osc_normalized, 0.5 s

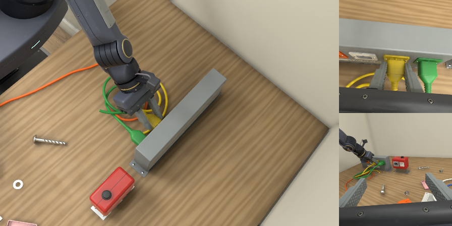R 260 -330 1004, 84 54 -7, 54 -84 -7, 110. L 590 97 880, 64 -1 -77, 0 -100 1, 31. Camera 772 -240 1841, -15 36 -92, 75 65 13

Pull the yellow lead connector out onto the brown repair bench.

[-0.009, -0.001, 0.001, 0.000, 0.000, 0.000, -1.00, -0.265, 0.002, 0.006, 0.000, 0.000, 0.000, 1.00]
